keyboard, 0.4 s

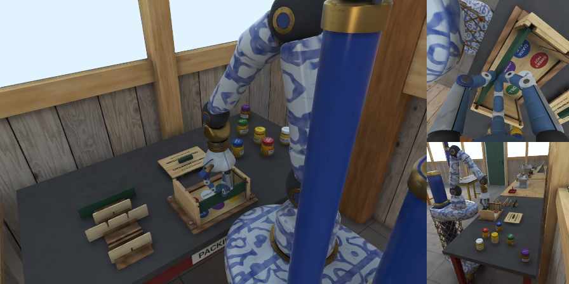R -1 573 664, 3 100 -5, -55 6 84, 2, tips 0 -12 146, 6 5 144, -5 5 144. Base. Camera 660, -2 52 86, 100 5 0

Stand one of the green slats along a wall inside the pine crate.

> d1 f29 s1 x2
